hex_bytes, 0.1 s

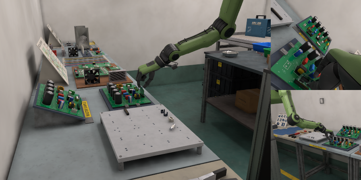R 28 383 1171, -26 94 20, -95 -20 -26, 4, tips 14 33 124, 16 61 125, 7 43 73, -10 40 64. Base. Camera 414, -1 33 94, 100 2 0

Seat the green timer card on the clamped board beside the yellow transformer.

800800800800800800EB2800800800800800800800800800800800800800800800
